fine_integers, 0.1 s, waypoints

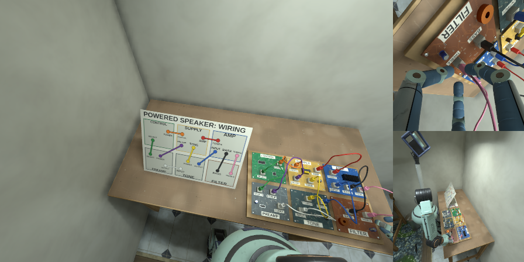R 205 -425 75, 53 27 -80, 76 26 59, 24, tips 0 -17 144, 19 9 146, -20 11 146. Base. Camera 37 224 754, 53 11 -84, 20 -98 0
20492,-42486,7516,15543,22420,7966,2398,0,-1654,14450,1856,936,14605,-1961,1131,14596,0,0,0

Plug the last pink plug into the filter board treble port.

15186,-45105,9486,19044,22365,6096,2558,0,-2036,14610,1856,1036,14705,-1861,1031,14696,6,-50,-7
